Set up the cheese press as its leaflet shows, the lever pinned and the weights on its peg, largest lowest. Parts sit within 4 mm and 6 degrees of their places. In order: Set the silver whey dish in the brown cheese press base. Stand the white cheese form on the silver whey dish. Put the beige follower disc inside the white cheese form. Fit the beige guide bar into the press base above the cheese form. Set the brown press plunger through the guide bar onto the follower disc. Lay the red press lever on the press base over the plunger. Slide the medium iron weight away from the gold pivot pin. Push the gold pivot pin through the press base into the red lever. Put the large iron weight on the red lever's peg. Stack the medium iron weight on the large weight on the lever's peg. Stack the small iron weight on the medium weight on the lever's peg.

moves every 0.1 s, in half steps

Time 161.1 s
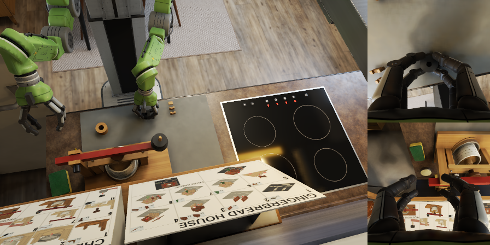C566 R412693326513581443597500523050t518467647i518533647m482533647r482467646e403697416 L484756369498598479400500508012t520514644i518486644m482487644r482514644e497711456

Lt499490496i500517493m500516494r500483493
Lt499491496i500516494m500515494
Lt499491496i500515494m500514494r500484493
Lm500513495r500485494
Lt499492497i500514494m500512495r500486494
L500496502
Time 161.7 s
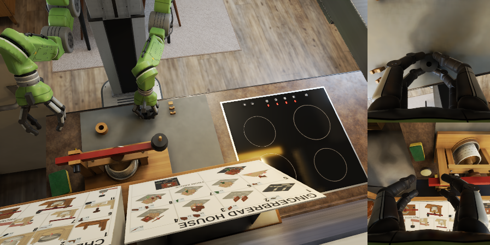C566 R412693326513581443597500523050t518467647i518533647m482533647r482467646e403697416 L484756369498598479400500508013t519515645i518486644m482487644r482514645e497711456

L500480502496500498500i500514495
L500460502492500499500i500513495r500487495
L502440500488500497500t499492497m500511495
L504430496486498498500t499491497i500514495m500512495r500486494
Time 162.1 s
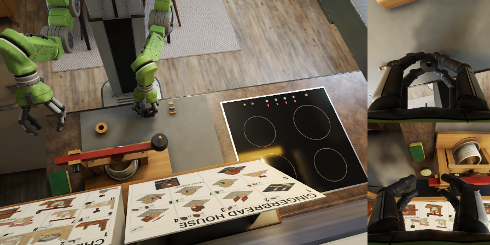C566 R412693326513581443597500523050t518467647i518533647m482533647r482467646e403697416 L484749369499597475400501508013t519515645i518486644m482487644r482514645e498709458

L508416483481496496500t499490495i500516493m500515493r500483492
L513406472475494497500t499488495i500518492m500517492r500481491
L516400464473494495500i500519492r500480491
L518398460473494495500t499488495m500518492
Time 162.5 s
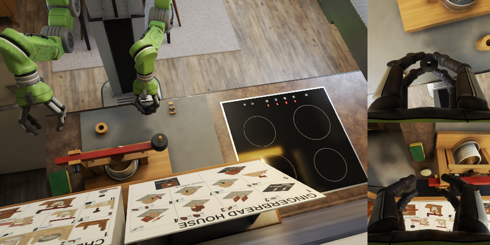C566 R412693326513581443597500523050t518467647i518533647m482533647r482467646e403697416 L487731363503591460400505504013t519515645i518486644m482487644r482514645e497706457

L517396458475494497500
L517396458478492498500
L519396458484492500500
L519396456490494499500
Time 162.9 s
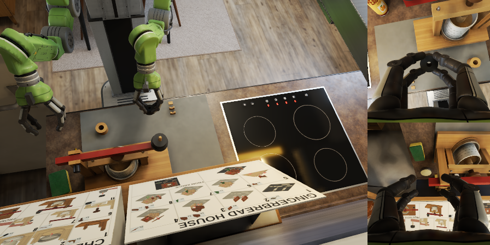C566 R412693326513581443597500523050t518467647i518533647m482533647r482467646e403697416 L491710353506584447400506498013t519515645i518486644m482487645r482514645e496700449

L519398454492494501500
L519400452494494501500
L520408445500494502500
L519418439506494503500
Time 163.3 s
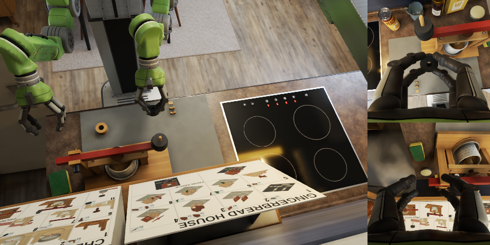C566 R412693326513581443597500523050t518467647i518533647m482533647r482467646e403697416 L494690342508583445400505493013t519515645i518486644m482487645r482514645e495690433

L519442435515494504500t499489495i500517492m500517492r500481491e502436395
L517466434523494505500
L516482428529496507500
L515488432531496509500
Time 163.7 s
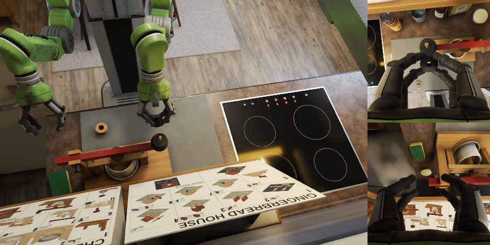C566 R412693326513581443597500523050t518467647i518533647m482533647r482467646e403697416 L498682328507591460401503490013t519515645i518486644m482487645r482514645e496674413

L512494446527498507500
Re500502498 L510502463521498506500e511432451
L505508477515498504500
L503510490510500503500
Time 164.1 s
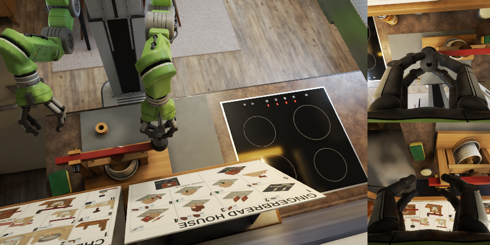C566 R412693326513581443597500523050t518467647i518533647m482533647r482467646e403697416 L500682319503597477401501489013t519515645i518486644m482487645r482514645e498658402

hold
L500500502500500502500
L500500502
hold
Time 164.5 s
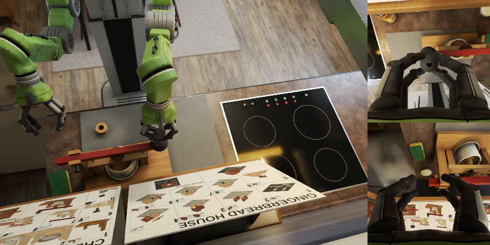C566 R412693326513581443597500523050t518467647i518533647m482533647r482467646e403697416 L500684318502598480401500489013t519515645i518486644m482487645r482514645e499657400

hold
L504500504502500500500
L506502503504500502500
L504506502504500502500r500480490
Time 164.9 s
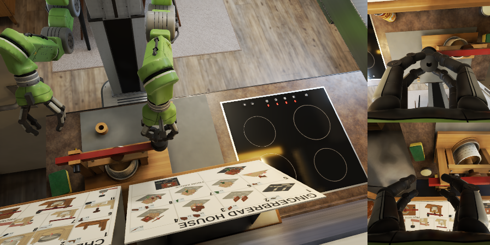C566 R412693326513581443597500523050t518467647i518533647m482533647r482467646e403697416 L500684318502598481401500489013t519515645i518486644m482487645r482514645e499656400

L502508502
L500510502e501514492
L500510504
L500510504
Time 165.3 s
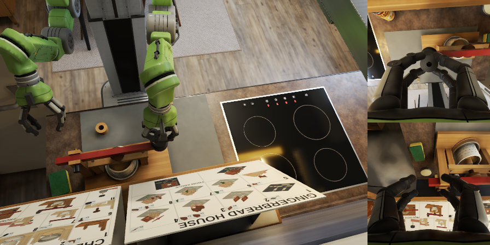C566 R412693326513581443597500523050t518467647i518533647m482533647r482467646e403697416 L501687318501598482401499489013t519515645i518486644m482487645r482514645e499658399

L500508504
L500510504
L500510504
L500510504
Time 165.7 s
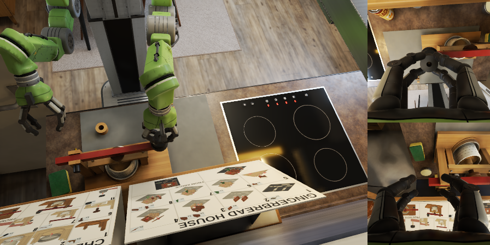C566 R412693326513581443597500523050t518467647i518533647m482533647r482467646e403697416 L501689318502598482401500489013t519515645i518486644m482487645r482514645e499660399

L500510502
L498510502
L498510504
L500508504
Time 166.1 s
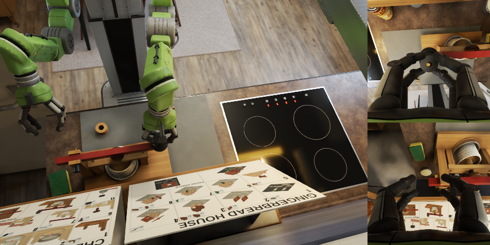C566 R412693326513581443597500523050t518467647i518533647m482533647r482467646e403697416 L500692318502598482401500489013t519515645i518486644m482487645r482514645e499662400

L500508504
L500504502m501518492
hold
hold
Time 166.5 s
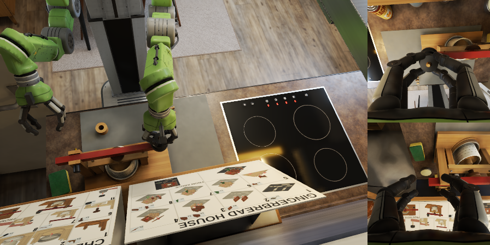C566 R412693326513581443597500523050t518467647i518533647m482533647r482467646e403697416 L500693318502598482401500489013t519515645i518486644m482487645r482514645e499663400

L500502504t500491497i500514495m500514494r500484493
Lt500497499i500505498m500505498r500494498
Lt500501500i500499500m500499500r500501500
Lt500501500
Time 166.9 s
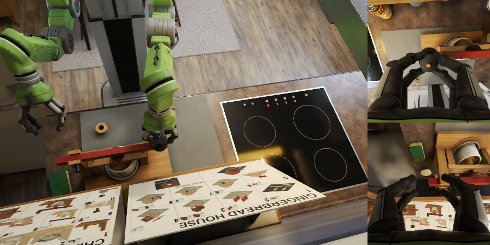C566 R412693326513581443597500523050t518467647i518533647m482533647r482467646e403697416 L500693318501598482401499489016t519516645i518484645m482485645r482515645e499663400

Lt500502500i500499500m500498500r500502500
Lt500502500i500498500m500498500r500503500
Lt499504500i500497500m500496500r500504500
Lt499504500i500497500m500496500r500504500
Lt500502500
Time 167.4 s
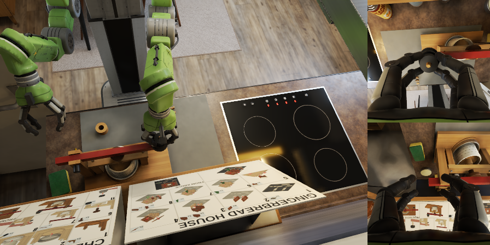C566 R412693326513581443597500523050t518467647i518533647m482533647r482467646e403697416 L500693318502598482401500489023t519520645i518481645m482482645r482519645e499663400

Lt500502501i500497501m500496501r500503501
Lt500502501i500496501m500496501r500503501
L500496504t500503501i500496501m500496501r500503501
L500490504m500497501
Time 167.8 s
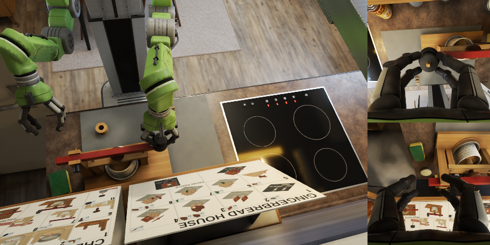C566 R412693326513581443597500523050t518467647i518533647m482533647r482467646e403697416 L500693318502598482401500489030t519523646i518477646m482477646r482523646e499663400

L501476506496500498500r500502501
L499464510490500499500
L493466523482500498500
L488478540477500494500
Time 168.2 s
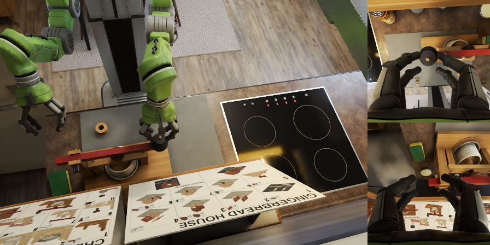C566 R412693326514581443597500523050t518467647i518533647m482533647r482467646e403697416 L499687320503596473401500489031t519524646i518476646m482476646r482524647e499664403

L483488560471500493500
L478494575467500494500t500504500i500496500m500497500r500503500
L480506589467500494500t500509500i500490500m500491500r500509500
L485516596469500493500
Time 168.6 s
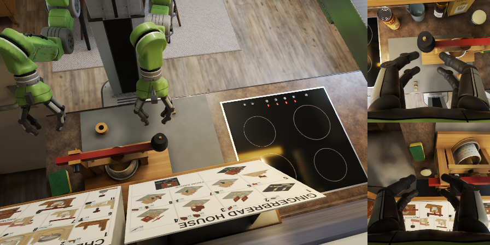C566 R412693326514581443597500523050t518467647i518533647m482533647r482467646e402697416 L496686335507587451401502489043t519530646i518471646m482471646r482529647e496680421

L489522596473500493500
L492526591477500495500
L496524575483500496500
L498518555490500497500
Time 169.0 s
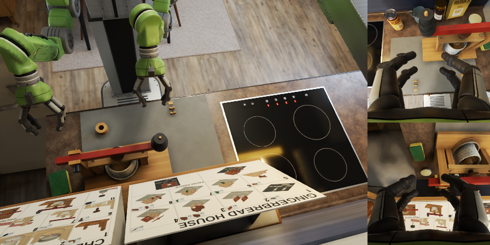C566 R412693326514581443597500523050t518467647i518533647m482533647r482467646e403697415 L494690352510577437401503488050t519533646i518467646m482467646r482533647e496697442

L499510530496498498500
hold
hold
hold
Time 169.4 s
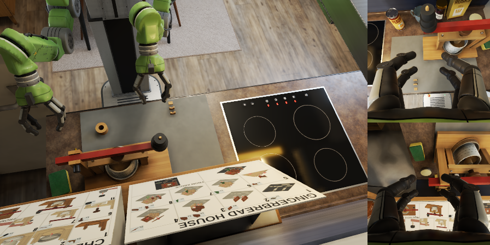C566 R412693326513581443597500523050t518467647i518533647m482533647r482467646e403697415 L494691354511577437401504488050t519533646i518467646m482467646r482533647e496700446

hold
hold
hold
hold
